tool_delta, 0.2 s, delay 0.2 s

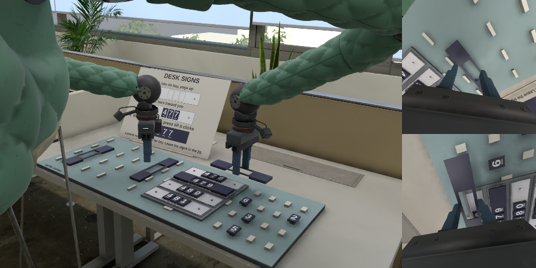R 133 482 1067, 0 100 0, -60 0 -80, 42. L -152 483 1150, 1 100 0, -7 0 100, 51. Camera 560, 1 34 94, 100 -3 0

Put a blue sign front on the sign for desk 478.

R424517514500499497494 L602564500500501453500
